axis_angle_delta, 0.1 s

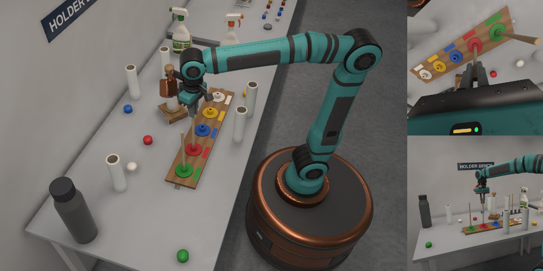R 564 166 233, 0 0 -100, 35 94 0, 10. Base. Camera 304 1065 1145, 16 -65 -74, -97 -25 1

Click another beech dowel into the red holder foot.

position: 0.0 0.0 -1.9; gripper: 0.0
base: 0.0 0.0 0.0
